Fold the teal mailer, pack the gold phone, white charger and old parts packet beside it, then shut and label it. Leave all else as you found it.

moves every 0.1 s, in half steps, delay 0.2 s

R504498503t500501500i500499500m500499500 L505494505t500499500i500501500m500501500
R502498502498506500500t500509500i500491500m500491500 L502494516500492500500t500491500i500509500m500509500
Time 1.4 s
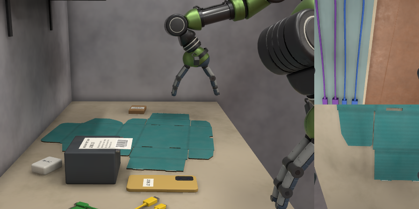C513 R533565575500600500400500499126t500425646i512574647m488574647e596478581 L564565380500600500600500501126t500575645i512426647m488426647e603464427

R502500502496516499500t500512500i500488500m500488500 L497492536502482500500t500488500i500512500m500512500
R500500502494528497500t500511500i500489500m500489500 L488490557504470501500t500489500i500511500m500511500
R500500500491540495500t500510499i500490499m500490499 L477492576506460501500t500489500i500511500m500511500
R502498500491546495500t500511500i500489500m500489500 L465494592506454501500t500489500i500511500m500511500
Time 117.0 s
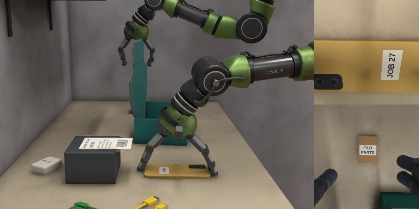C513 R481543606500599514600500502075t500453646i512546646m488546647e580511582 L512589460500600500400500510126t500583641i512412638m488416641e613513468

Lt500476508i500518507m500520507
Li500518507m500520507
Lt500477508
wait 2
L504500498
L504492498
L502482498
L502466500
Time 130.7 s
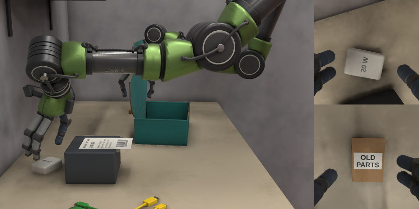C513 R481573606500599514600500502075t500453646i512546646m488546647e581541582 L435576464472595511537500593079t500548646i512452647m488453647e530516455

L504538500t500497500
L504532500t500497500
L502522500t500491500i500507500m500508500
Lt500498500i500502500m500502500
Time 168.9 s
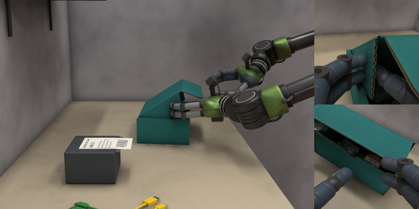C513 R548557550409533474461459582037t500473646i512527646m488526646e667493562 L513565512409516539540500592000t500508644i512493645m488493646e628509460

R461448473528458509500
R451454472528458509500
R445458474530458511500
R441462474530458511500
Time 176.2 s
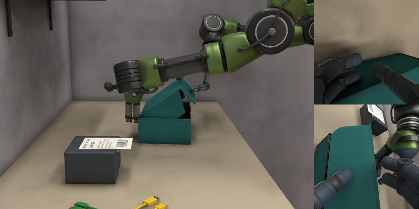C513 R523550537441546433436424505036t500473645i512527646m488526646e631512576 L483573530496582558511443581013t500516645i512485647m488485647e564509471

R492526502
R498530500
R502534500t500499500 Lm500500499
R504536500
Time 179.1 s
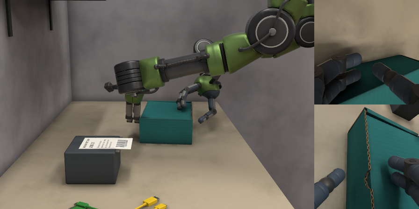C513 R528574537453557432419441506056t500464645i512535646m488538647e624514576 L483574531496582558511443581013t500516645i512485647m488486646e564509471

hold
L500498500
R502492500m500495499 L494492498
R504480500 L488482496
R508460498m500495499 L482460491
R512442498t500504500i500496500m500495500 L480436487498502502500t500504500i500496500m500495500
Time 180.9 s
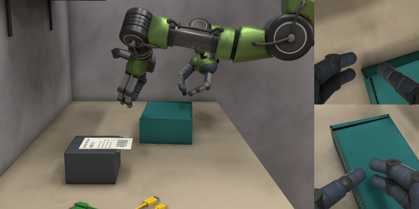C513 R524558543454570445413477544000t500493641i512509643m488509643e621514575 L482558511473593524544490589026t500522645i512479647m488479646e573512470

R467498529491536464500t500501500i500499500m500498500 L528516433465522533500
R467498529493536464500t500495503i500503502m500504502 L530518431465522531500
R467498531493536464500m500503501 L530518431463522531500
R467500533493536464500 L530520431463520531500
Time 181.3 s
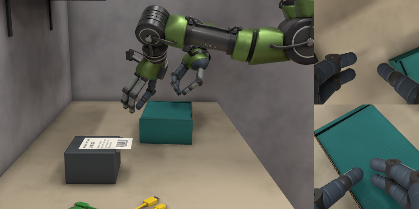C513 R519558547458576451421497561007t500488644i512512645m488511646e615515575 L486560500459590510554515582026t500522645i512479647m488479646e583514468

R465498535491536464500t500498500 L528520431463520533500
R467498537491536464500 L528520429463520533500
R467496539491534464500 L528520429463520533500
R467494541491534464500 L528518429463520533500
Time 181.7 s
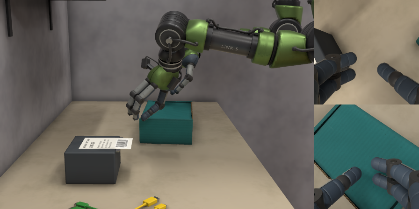C513 R513558553465582455436514575012t500485646i512514647m488514647e607515576 L489563489444583499558541570027t500522645i512479647m488479646e594515466

R469494541491532462500 L528518431463520533500
R469494543491532460500 L528518433463518533500
R471492545491532460500 L526518435465518533500
R473492547491530460500 L524516437463520533500
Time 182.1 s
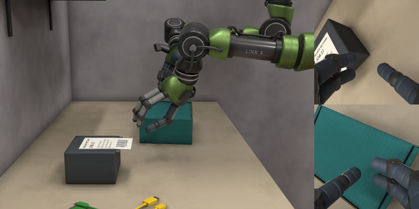C513 R508558559475586456456530584013t500484645i512514647m488515647e599514578 L493566477429570490556564553027t500522645i512479647m488479646e607514465

R475492547491530460500 L524514441463520531500
R477492545491530460500 L524512445463520531500
R479492543491530460500 L521512453463520531500
R481492539491530460500 L519510457463520531500
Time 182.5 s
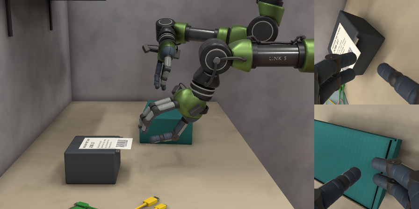C513 R504557567487588455479542588013t500484645i512514647m488515647e590513581 L496569467417554486548581533027t500522645i512479647m488479646e619512465

R483492533491526462500 L517508465463520531500
R487494528491524468500 L515504470465520529500
R493496518495516478500 L511504482473514521500
hold
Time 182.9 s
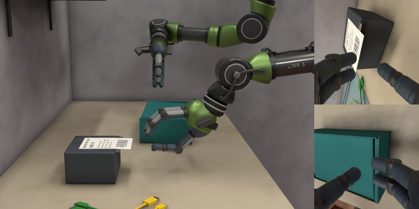C513 R500556573500587451503549587013t500484645i512514647m488515647e583511585 L499570461408536487535593510027t500522645i512479647m488479646e627510466

L504500496
R502498500
hold
hold
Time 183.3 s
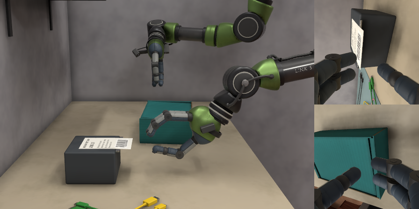C513 R500555575504586450511550586013t500484645i512514647m488515647e580510587 L500570459405529489529596500027t500522645i512479647m488479646e629509467

L472502497t500497500i500503500m500503500
L444504496t500497499i500502499m500502499
L428504498t500497500i500503500m500503500
L432506498500500498500m500501500
L446504498t500498500i500502500m500501500
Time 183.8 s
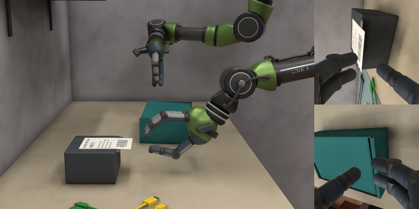C513 R500555575503587450511549586013t500484645i512514647m488515647e580510587 L496570459405528489529596500023t500521645i512481647m488480646e626510467

L462500499t500496500i500505500m500504500
L476500499t500496500
L484498500t500496500i500505500m500504500
Lt500496500i500505500m500504500
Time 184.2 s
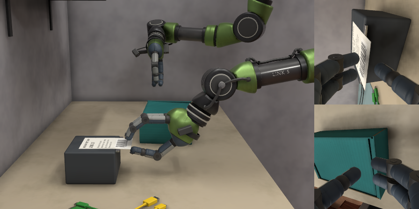C513 R500555575504587450511549586013t500484645i512514647m488515647e580510587 L486571459405529489529596500019t500518645i512483646m488482646e617513466

Lt500496500i500505500m500504500
Lt500496500i500505500m500504500
Lt500496500i500505500m500504500
Lt500496500i500505500m500504500
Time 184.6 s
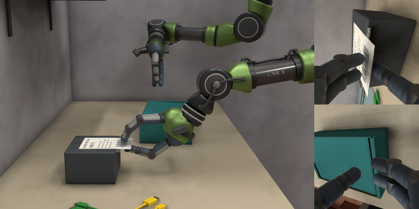C513 R500555575503587450511549586013t500484645i512514647m488515647e580510587 L484571459405529489530596500008t500513645i512489647m488487646e615513466

L502498500t500496500i500504500m500504500
L504492500t500501500i500500499m500504500
L506482500t500501500i500500499m500504500
L510472500t500497499i500504499m500501500
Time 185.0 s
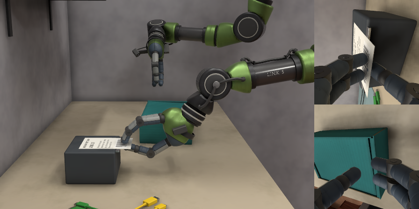C513 R500555575503587450511549586013t500484645i512514647m488515647e580510587 L484571459405529489530596500000t500509646i512493647m488491646e615513466

L516462500t500495498i500504499m500500499
L526444499m500500499
R502498500 L536428499t500496499i500503499m500501499
L538404499t500497499m500502499
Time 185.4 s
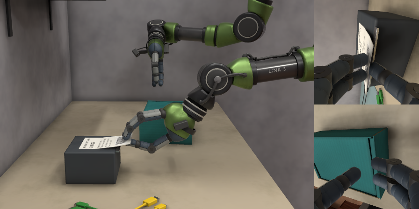C513 R500555575504587450511549586013t500484645i512514647m488515647e580510587 L485568459405529489530596500000t500509645i512494647m488493646e617513466

L536394499
L524416501
L514450500
hold
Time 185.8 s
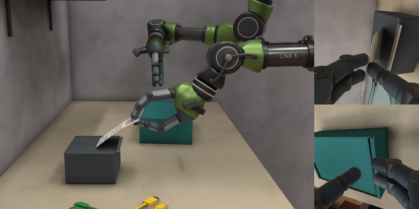C513 R500555575504587450511549586013t500484645i512514647m488515647e580510587 L490555459405530489530595500000t500508645i512494647m488492646e624511467

hold
hold
hold
L508498516
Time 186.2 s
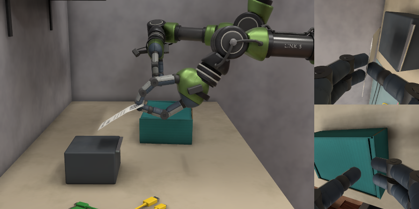C513 R500555575504587450511549586013t500484645i512514647m488515647e580510587 L492548459405530489530595500000t500508645i512494647m488492646e626510467

L513500534500502500500
L520500561500504498500
L525500583
L533500601502506498500
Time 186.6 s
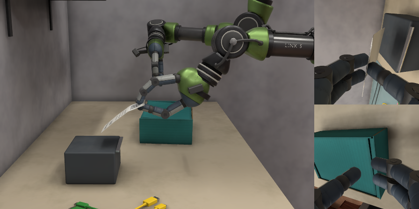C513 R500555575503587450511549586013t500484645i512514647m488515647e580510587 L493548461405529489530596500000t500508645i512494647m488492646e627510466

L537502613502506498500
L540504619502506498500
L542502623500506500500
L542502623500506500500
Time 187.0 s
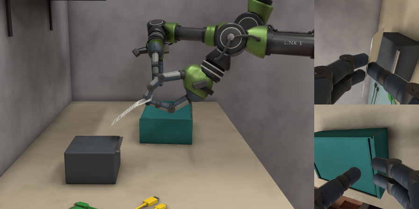C513 R500555575504587450511549586013t500484645i512514647m488515647e580510587 L497549476405531491531595500000t500508645i512494647m488492646e628509458

L544502623
L544502623502506500500
L544502625
L546502623500504502500
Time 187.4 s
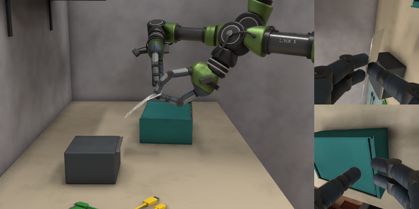C513 R500555575504587450511549586013t500484645i512514647m488515647e580510587 L503549495405531494531595499000t500508645i512494647m488493646e621510449

L546502623
L546502623
L546502621500502502500
L546500617500504502500
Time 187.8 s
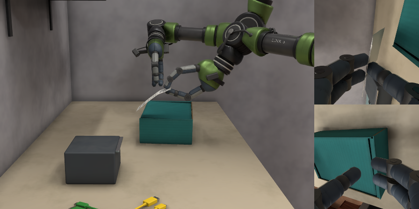C513 R500555575504587450511549586013t500484645i512514647m488515647e580510587 L510550515405530495530595499000t500508645i512494647m488492646e610513449

L543500607i500504498
L537500591
L530498571
L519498545
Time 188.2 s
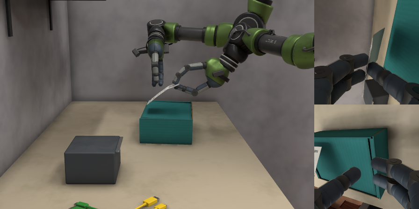C513 R500555575504587450511549586013t500484645i512514647m488515647e580510587 L517550534404529496529596498000t500508645i512494647m488492646e601514458

L511498522500500500500
L506500506
hold
hold
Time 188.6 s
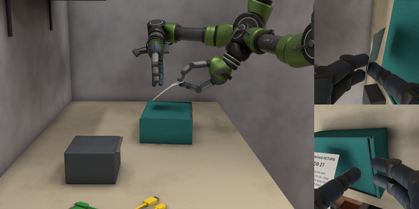C513 R500555575503586450511549586013t500484645i512514647m488515647e580510587 L520550544404529497529596498000t500508645i512495646m488492646e598515465

hold
hold
R501500482 L498510500510500498500
R499500462 L494522502518498495500
R498502440 L496534500516498492500
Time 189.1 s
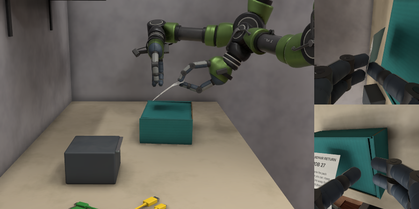C513 R500555575503586450511549586013t500484645i512514647m488515647e580510587 L521550544404529497529596498000t500508645i512495646m488492646e597515465

R496504424 L500540500510498488500
R497506414 L506540498503500478500
R497510406498500500500 L510540498501500468500
R499516404 L512536498497500460500
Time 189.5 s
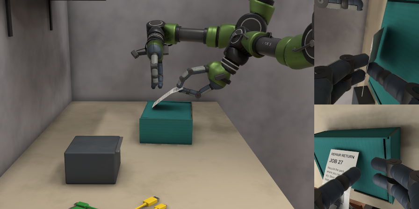C513 R499556566504587450511549586013t500484645i512514647m488515647e581511584 L520556544406534498534594505000t500508645i512495646m488492646e598515464

R501520406 L510534498497500454500
R503526416 L504528500497500454500
R502530430 L500522500497500456500
R503536454 L500514500497500468500
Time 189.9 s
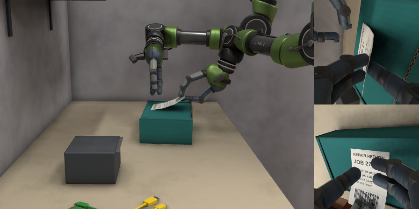C513 R499559551504586450511550586013t500484645i512514647m488515647e583511580 L521562544415553497553585505000t500508645i512495646m488492646e597515466

R503540474
R502538490
R502532496 L502500500t500498499i500503499
R502520498 Lt500499500i500501500m500501500
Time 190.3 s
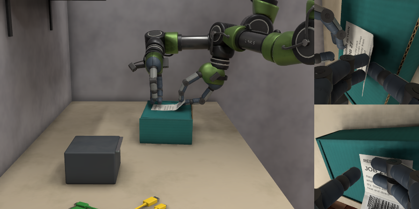C513 R499565543504586449511550586013t500484645i512514647m488515647e584512578 L521565544425567497566575503000t500508645i512495646m488492646e595515470

Lt500501500i500499500m500499500
Ri500504501 Lt500502500i500498500m500497500
Ri500506502 Lt500504500i500496500m500496500
Ri500507503 Lt500505500i500495500m500495500
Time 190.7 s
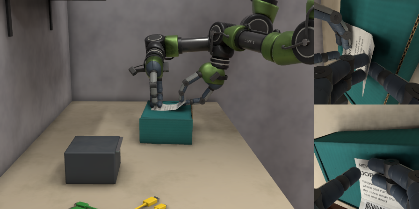C513 R499567543503586449511550586010t500484645i512510645m488513646e583511578 L522565544426567497567574503000t500509645i512494646m488492646e594515471

Ri500508503m500503501 Lt500510500i500490500m500492500
Ri500509504m500504502 Lt500510500i500491500
Ri500510504 Lt500509500
Ri500511504m500504502 Lt500506500
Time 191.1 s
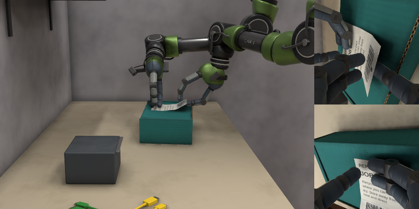C513 R499567543503586449511550586010t500484645i512510644m488513646e583511578 L522565544426567496567574503013t500516645i512488646m488486646e594515471

Ri500512505m500504502
Ri500513505m500505502 Lt500502500
Lt500500499
Ri500514505 Lt500499500
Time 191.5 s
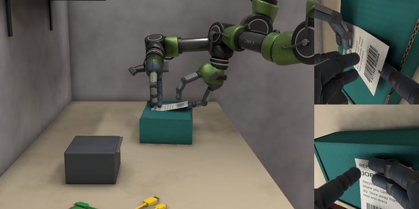C513 R499567543504586449511550586011t500484645i512511645m488513646e583512578 L521565544426567496567574504023t500523645i512483646m488483646e594515471

Ri500515504 Lt500499500
Ri500515505 Lt500499500
Ri500516505m500505501 Lt500498500
Ri500517505 Lt500497500
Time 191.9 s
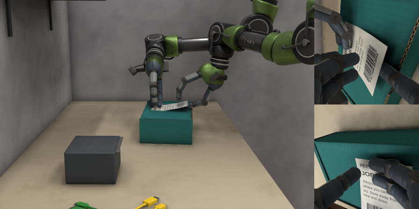C513 R499567543503586449511550586011t500484645i512511645m488514647e583512578 L522565544426567497567574503022t500522645i512483646m488483646e594515471

L498496498500500496500
Ri500518505 L496492500500500492500
L496492500499500482500
Ri500519505 L496494500497500470500
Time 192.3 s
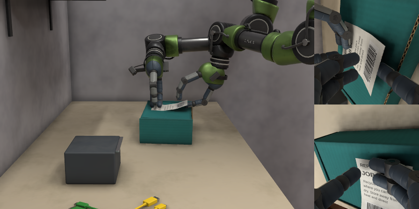C513 R499567543503586449511550586012t500484645i512512646m488515646e583511578 L522565544426568497568574504020t500519645i512483646m488483646e594515471

Ri500520505 L500496500497500462500
L502498500497500460500
Ri500521505 L510500498499500468500
L516500498
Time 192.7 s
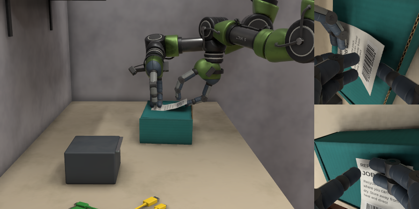C513 R499567543503586449511550586012t500484645i512512646m488515646e583511578 L521565544438578496578562503019t500519645i512483646m488482646e591514474

Ri500522506m500504502 L522500497
L524498497
Ri500523506 L528494497
L534486497t500502500i500497500m500497500
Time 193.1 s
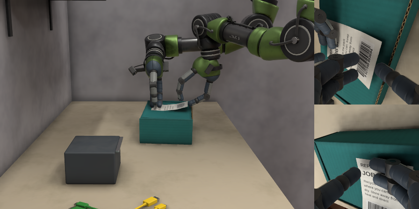C513 R499567543503586449511550586012t500484645i512512646m488515647e583512578 L524565544447585496585553503019t500519645i512483646m488482646e589514477

R502502500i500523505 L531478479502504502500t500510500i500490500m500490500
R502488500t500498500i500525505m500505501 L523470457506508502500
R504478502510500500500t500490500i500535502m500514500 L512466420510514504500
R504472502524498501500t500489500i500537500m500513499 L499462390514516506500
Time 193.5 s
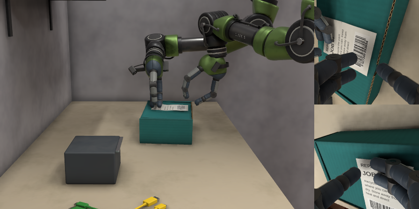C513 R499567543503586449511550586014t500484645i512514647m488516648e583511578 L529563542447584497584553502029t500524645i512478646m488478646e591514474

R506474502536498501500t500491500i500533499m500507499 L490462370516520510500
R506480502544498503500i500523498m500501499 L484462359518522513500i500499500
R506488504550498504500i500511498 L480462357518522513500
R504498504552498504500i500488500 L478464357518520515500
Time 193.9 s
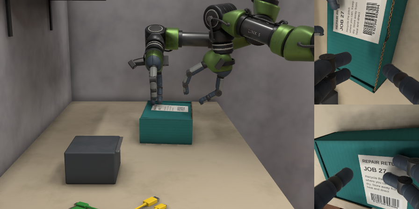C513 R499563543503592461510539592046t500474645i512546648m488528647e584512577 L528557526444583508583556498039t500529645i512473646m488473646e601515461

R504510504550498506500i500478500 L480468371516516514500
R502520504546500505500i500478500 L483474391512514512500
R502528504536500503500i500485499 L488482426508510510500
R502534502522500503500
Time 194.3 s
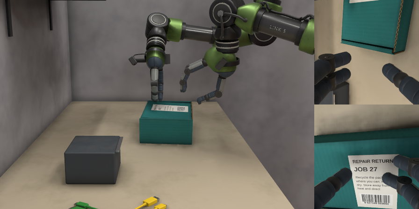C513 R499563545501599487508513599042t500473645i512537647m488527647e586512575 L524551504441577523578562495039t500529645i512472646m488473646e618512454

R502530502 L498496484
R502522500t500498500i500501500m500502500
R504502500i500501500
R506484500t500497500
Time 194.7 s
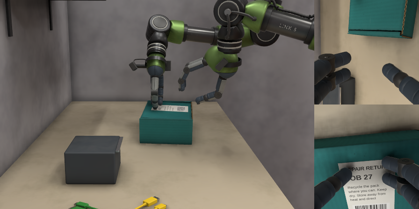C513 R499568545500600500508500600037t500473645i512527646m488527647e586512573 L523550497439574527576565494039t500529645i512472646m488473646e625510457

R530478499i500502501
R558480496
R566500494i500501500
R550518496
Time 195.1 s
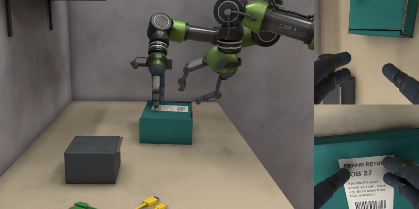C513 R501566545500600500508500600041t500470645i512528647m488528647e587513573 L523550497439574527576565494039t500529645i512472646m488473646e625510457

R528526499t500501500
R510522500t500499500i500502500m500502500
R504502500
R508482500t500498500
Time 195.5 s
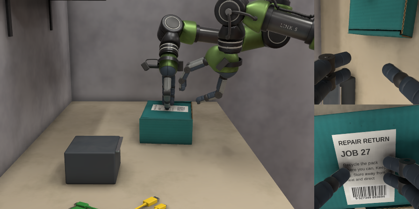C513 R509568545499600500508500600041t500470645i512529646m488529647e595514574 L523549497439574527576565494039t500529645i512472646m488473646e625510457

R530476499
R558478496 L502498500
R566500496
R550520496
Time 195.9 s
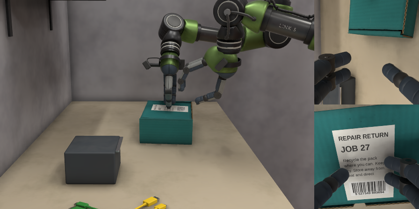C513 R511566544500600500508500600044t500469645i512530647m488530646e597514574 L523550497439574527576565494039t500529645i512472646m488473646e625510457

R526528499
R510524498
R504516500
hold
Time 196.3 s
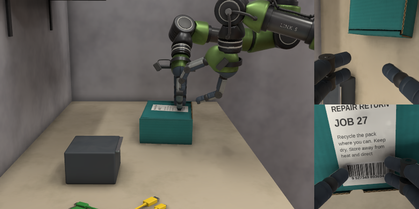C513 R518568544500600500508500600045t500468645i512530646m488530646e604515575 L523549497439574527576565494039t500529645i512472646m488473646e625510457

hold
Rt500500501
hold
hold
Ri500499501 L498500500
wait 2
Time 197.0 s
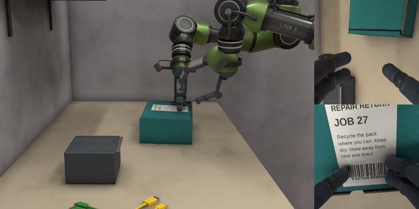C513 R518569544499600500508500600045t500469645i512531646m488531646e605515575 L523550497439574527576565494039t500529645i512472646m488473646e625510457

hold
R502492500
R504474504t500502500i500496501m500497500
R505456522498500500500t500507498i500495499m500495499
R509444544494500504500t500515496i500490498m500489498
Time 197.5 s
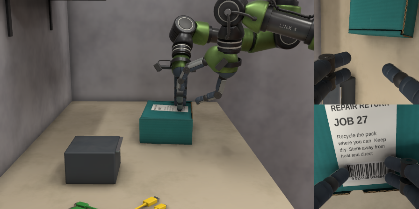C513 R518568544499600500508500600045t500469646i512530647m488531646e605515575 L523550497439574527576565494039t500529645i512472646m488473646e625510457

R516446573492500510500t500501500i500499500m500499500
R521448593490500512500i500502501
R525454609490500514500t500493502
R524456619488498516500t500496501
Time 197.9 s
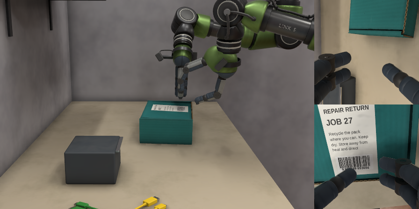C513 R519560551497600497508503600030t500477644i512524646m488524646e607515576 L523550497439574527576565494039t500529645i512472646m488473646e625510457

R526462625487500518500i500501500
R528464625487500518500
R530468621489502518500
R529472613491502518500 L502500500
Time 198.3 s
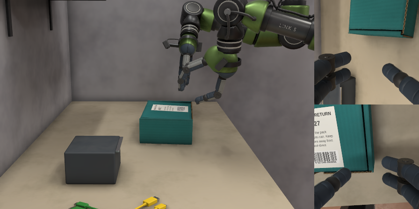C513 R523553570488599489507512599039t500471645i512527647m488527646e613515575 L523550497439574527576565494039t500529645i512472646m488473646e625510457

R525476599494502516500
R520482581496504514500
R512488552498504510500
R507494528
